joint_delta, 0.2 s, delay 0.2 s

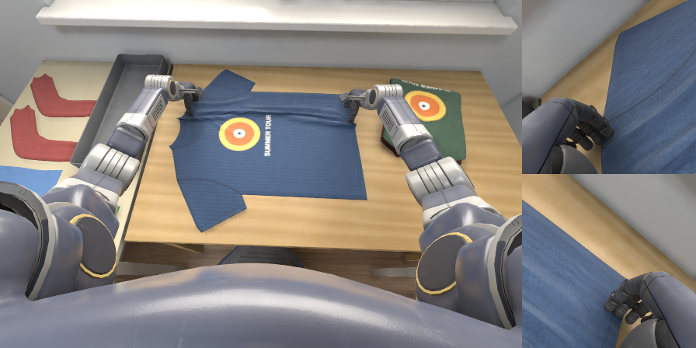R joints 32 53 -61 37 44 -38 3, 682 -310 16, 2 0 -100, 100 0 2, 65, tips 15 5 124, 21 84 125, 4 86 125, -12 84 122, -27 85 109. L joints 29 51 -54 37 40 -39 0, 684 305 15, 2 0 -100, -100 1 -2, 65, tips 15 -4 124, 21 -84 126, 4 -84 126, -12 -84 122, -28 -86 109. Torso joints 612. Base. Head 3 66. Camera 93 3 691, 41 2 -91, 5 -100 0

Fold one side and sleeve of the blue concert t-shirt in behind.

R500498499498499503500442t503541492i500480498m500486499r500490500l500492500 L500497500499500503499448t502462494i500517498m500512498r500509500l500509500 B500500500
